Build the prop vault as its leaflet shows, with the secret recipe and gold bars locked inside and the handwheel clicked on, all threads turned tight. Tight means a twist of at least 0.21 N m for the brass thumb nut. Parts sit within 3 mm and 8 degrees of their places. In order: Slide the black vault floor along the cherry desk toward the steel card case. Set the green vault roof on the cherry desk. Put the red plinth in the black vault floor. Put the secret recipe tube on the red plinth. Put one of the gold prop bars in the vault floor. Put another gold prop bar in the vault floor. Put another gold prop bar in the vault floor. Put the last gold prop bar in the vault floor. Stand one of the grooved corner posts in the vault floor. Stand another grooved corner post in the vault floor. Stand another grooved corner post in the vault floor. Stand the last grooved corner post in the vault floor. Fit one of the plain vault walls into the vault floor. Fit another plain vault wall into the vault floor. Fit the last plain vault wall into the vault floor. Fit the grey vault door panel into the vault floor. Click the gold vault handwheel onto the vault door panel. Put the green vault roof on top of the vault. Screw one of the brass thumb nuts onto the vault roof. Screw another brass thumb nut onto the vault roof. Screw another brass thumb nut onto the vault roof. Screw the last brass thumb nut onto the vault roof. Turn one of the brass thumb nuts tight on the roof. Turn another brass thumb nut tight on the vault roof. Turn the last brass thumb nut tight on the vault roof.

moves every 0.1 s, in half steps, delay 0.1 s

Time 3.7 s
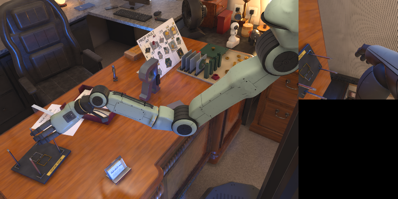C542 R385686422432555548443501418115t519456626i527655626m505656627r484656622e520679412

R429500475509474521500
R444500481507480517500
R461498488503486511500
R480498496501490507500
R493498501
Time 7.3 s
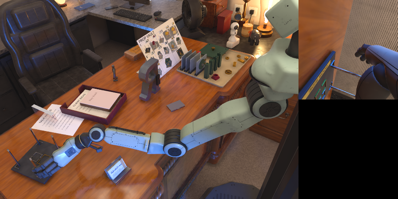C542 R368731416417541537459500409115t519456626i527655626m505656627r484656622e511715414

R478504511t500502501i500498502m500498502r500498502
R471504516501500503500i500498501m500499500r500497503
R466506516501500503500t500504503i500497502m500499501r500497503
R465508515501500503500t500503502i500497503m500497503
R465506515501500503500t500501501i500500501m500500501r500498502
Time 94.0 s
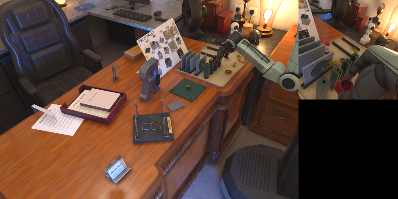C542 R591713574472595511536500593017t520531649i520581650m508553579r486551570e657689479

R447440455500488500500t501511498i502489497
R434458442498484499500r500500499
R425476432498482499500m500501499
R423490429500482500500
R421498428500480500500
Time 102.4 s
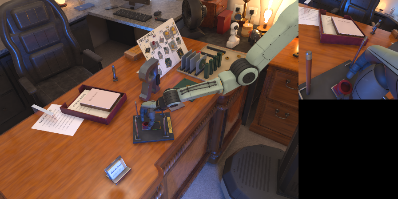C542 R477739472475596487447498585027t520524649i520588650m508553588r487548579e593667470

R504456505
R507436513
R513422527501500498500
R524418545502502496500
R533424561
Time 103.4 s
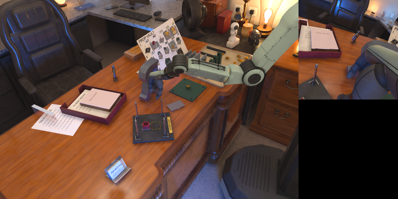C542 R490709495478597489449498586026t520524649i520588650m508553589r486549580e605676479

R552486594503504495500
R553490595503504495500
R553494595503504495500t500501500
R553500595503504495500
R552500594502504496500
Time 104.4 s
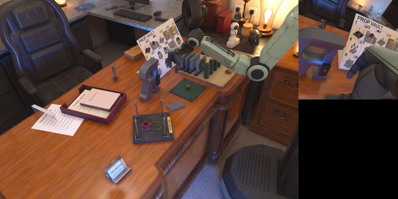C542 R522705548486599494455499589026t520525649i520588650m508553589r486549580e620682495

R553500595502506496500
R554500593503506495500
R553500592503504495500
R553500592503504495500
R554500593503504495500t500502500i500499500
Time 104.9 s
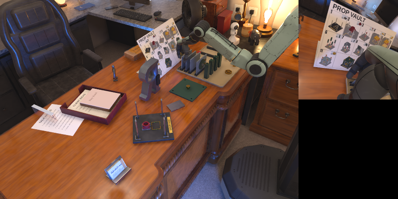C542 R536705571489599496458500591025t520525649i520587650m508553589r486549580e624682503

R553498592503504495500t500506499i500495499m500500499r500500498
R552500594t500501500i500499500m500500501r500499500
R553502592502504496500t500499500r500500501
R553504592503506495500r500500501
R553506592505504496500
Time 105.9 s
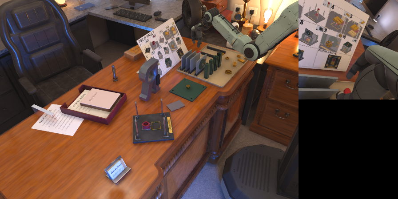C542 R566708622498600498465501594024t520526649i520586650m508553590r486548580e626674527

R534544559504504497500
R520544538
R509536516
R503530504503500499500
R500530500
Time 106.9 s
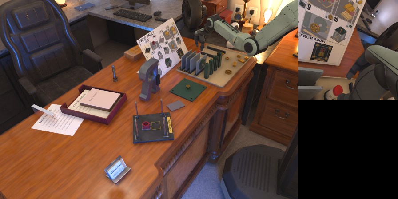C542 R574724637500600500467500594024t520526649i520586650m508553590r486548580e628670533

R499530497
R497540496
R498538499
R500532500
R500522500
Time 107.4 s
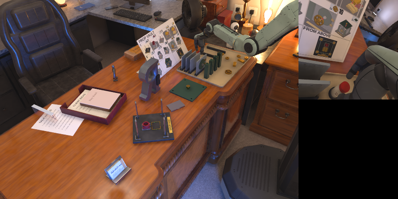C542 R574732636500600500467500594024t520526649i520586650m508553590r486548580e628671533

R500510500
R500502500
hold
Rt500502500i500499500
Rt500505500i500496500
Rt500505500
Rt500505500i500496500
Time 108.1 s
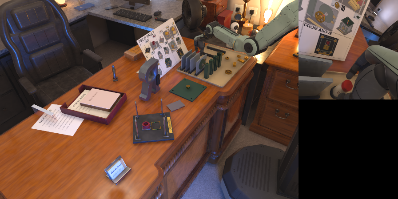C542 R574734636500600500467500594021t520528649i520585650m508553590r486548580e628671533

Rt500504500i501496500
Rt500504500i501496500
Rt499504500i500496500
Rt500504500i500496500
Rt500504500i500496500
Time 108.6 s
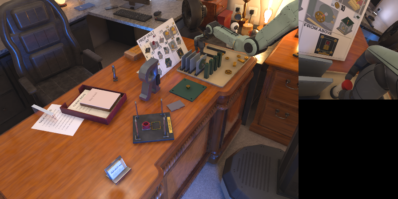C542 R574734636500600500467500594011t520535649i521579650m508553590r486548580e628671533

Rt500501500i500499500
Rt500504499i500496499m500500498r500500499
Rt501508498i501492498m500499496r500500496
Rt501510497i502490497
Rm500500496r500500496
Rt501510497i502490497m500500496r500500497
Ri501490498m500500496r500500497
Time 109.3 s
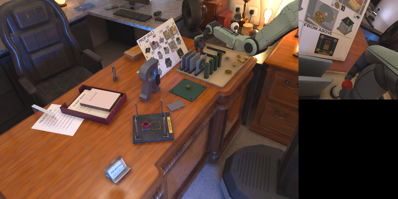C542 R574734636500600500467500594008t520537648i521576650m508552586r486548576e628671533

Rm500500496r500501497
R500498500m500500496r500501497
R500486500
R500470500m500500496r500501497
R500452500
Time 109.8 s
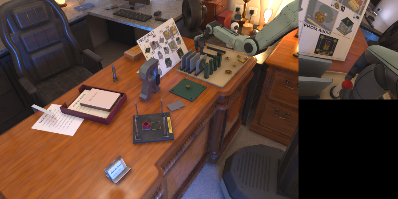C542 R574733636500600500467500594008t520537648i521576650m509552579r486549571e628671533

R501440498
R499422497m500502499r500501498
R497408494
R489404483500496500500
R480410469500492500500
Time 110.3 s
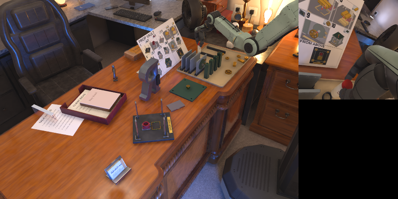C542 R574717636500600501467499594008t520537648i521576650m509553576r486551568e628671533

R472426451498488499500
R462442436498486499500
R455464423498484499500
R449480413498480499500
R447492408498478499500
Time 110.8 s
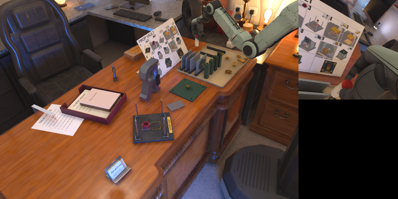C542 R565696622500600501457499590008t520537648i521576650m509554576r486551567e625672528

R446498407498480499500
R446500407497480501500
R446502407497478501500
R446502407498478499500
R447502408498480499500
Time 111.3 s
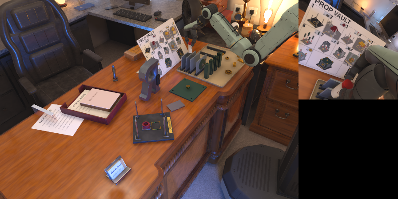C542 R551695597500600501440499580008t520537648i521576650m509554576r486551567e623677517

R447500408499480502500
R447500408499480502500
R447500408498478499500
R447502408498478499500
R449502409499480502500
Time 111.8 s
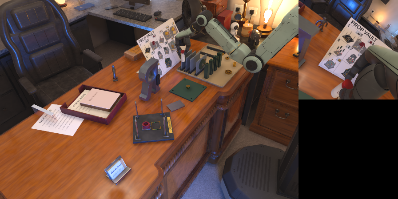C542 R536695572500600501426499567008t520537648i521576650m509554576r486551567e621679508

R449500409499480502500
R449498409497480501500
R448498411498480499500
R448500411500480500500
R446500410499480502500
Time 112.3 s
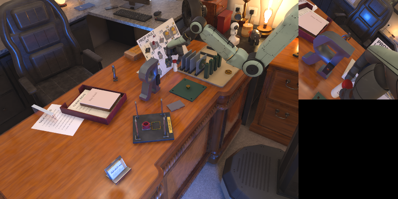C542 R521695547500600501414500551008t520537648i521576650m509554576r486551567e617680501

R447500408499480502500
R449500409499480502500
R449500409499478502500
R448500411499478502500
R448500411500480500500
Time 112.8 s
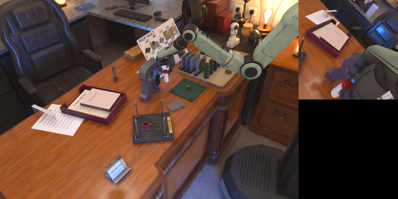C542 R506695522499600501406499534008t520537648i521576650m509554576r486551567e610678494

R449498409498480499500
R449498409497480501500
R448500411499480502500
R449504409499480502500
R450508412499480502500
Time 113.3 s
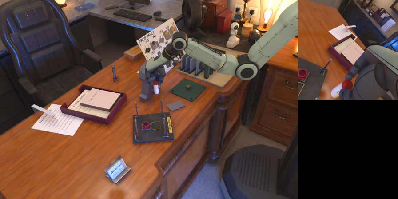C542 R492695497500600501401500515008t520537648i521576650m509554576r486551567e601673488

R452522417499480502500
R457540424499482502500
R466560441499486502500
R474572456498490504500
R485576474
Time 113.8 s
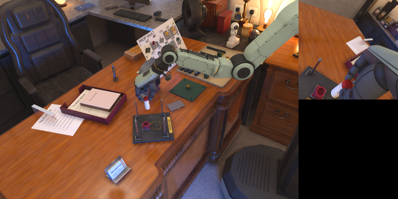C542 R479704476500600501400500498008t520537648i521576650m509554576r486551567e593668481

R493572487499498502500
R498556495
R500536500
R501528503
R503526504
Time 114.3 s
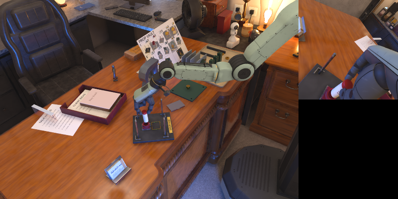C542 R477720471499600501400499495008t520537648i521576650m509554576r486551567e593668479

R502516501
hold
R500500500
hold
hold
R500502500500500504500
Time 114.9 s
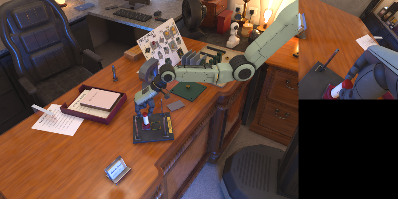C542 R477724471499600501400499495008t520537648i521576650m509554576r486551567e594668480

R498506499500498509500
R500510500501498507500
R500510500
R500512500t501509498i502489496r500501500
R500510500
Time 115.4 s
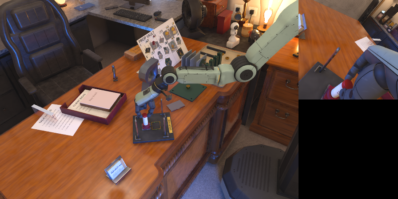C542 R477726471494600501400495494008t520537648i521576650m509554576r486551567e596670480

R500512500
R500512500
hold
hold
Rt501507498i501493498
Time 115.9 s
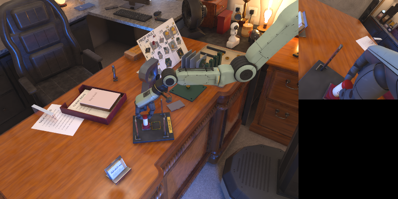C542 R476729471494600501400495494009t520537649i521575649m509554576r486552567e595670480

Rt500502500i500498500
Rt500499500i500501500
hold
Rt500499500
Rt500499500i500501500
Rt500497500i499503500
Rt500495500i499505500
Ri499503500m500499502r500499502
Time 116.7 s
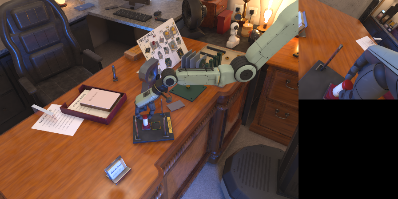C542 R476729471494600501400494494013t519534649i521578650m509554576r486552567e595670480

Rm500499506r500498506
R500498500i500501500m500498509
R500488500m499499509r500499506
R500476500r500499506
R502470501r500499506
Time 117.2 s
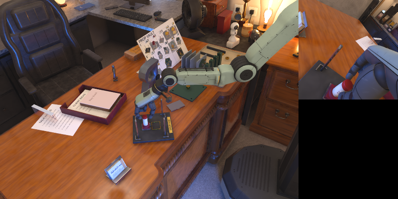C542 R476728471494600501400494494018t519530649i520582650m508552585r486550574e596670480

R503466504500502500500m500500503r500499504
R509454509500504500500
R518442517498506499500t500499500i499501500
R535442532498512499500m500501501
R552452546498518499500
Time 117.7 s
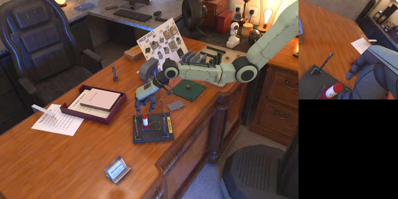C542 R479716473494600501400494497018t519530649i520583650m508552589r487549579e597671480

R564468557498524499500
R573480567499528497500t501498500i500501500
R577492569499528497500
R577498571499528497500i500501500
R579502572499528497500t500499500
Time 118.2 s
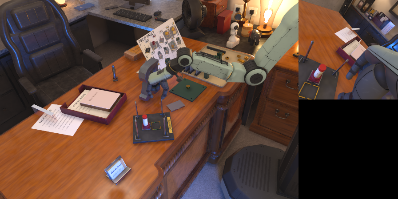C542 R496708489494600500402494520022t520528649i520585650m508553590r487549579e612679483

R579502572499528497500t500499500i500501500
R579502572499528497500
R578502574499530497500t500498500i500502500
R577502571500530500500
R577502571500528500500
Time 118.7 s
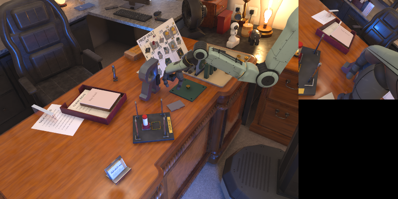C542 R518708508494600500411495545024t520526649i520586650m508553590r487549579e629685486

R579502572499528497500t500499500i499501500
R579502572499530497500t500498500i499502500
R579502572498530499500
R579502572500528500500
R577500571501528498500t500499500i500501500
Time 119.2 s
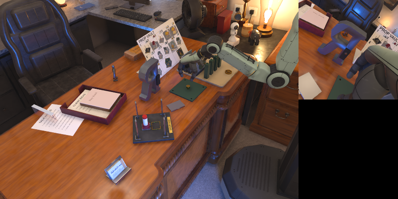C542 R540708527493600500426495567027t519524649i519588650m508553590r487549579e643688485

R577500571501528498500t500499500i500501500
R579502572500530500500t500498500i500501500
R579502572500530500500i500501500
R577502571501528498500i500501500
R577502571499528497500t500499500i500501500
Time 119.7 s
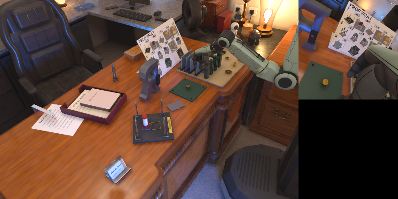C542 R561708546492600501447495584030t519522649i519590650m508553590r487549579e652689483

R577500571500530500500t500499500i500502500
R579500572500530500500
R580502570500530500500t500498500
R579502572500530500500i500501500
R577502571501528498500t500498500i500501500
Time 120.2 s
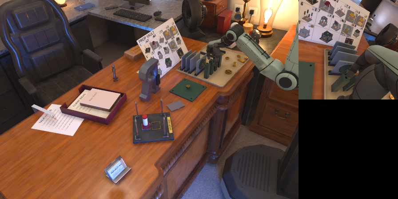C542 R581708563492600501469497595032t519521649i520592650m508553590r487549579e655689481

R577502571501528498500
R579500572501530498500t501498500i500502500
R579500572502530501500
R580500570502530501500t500498500i500502500
R579502572501530498500
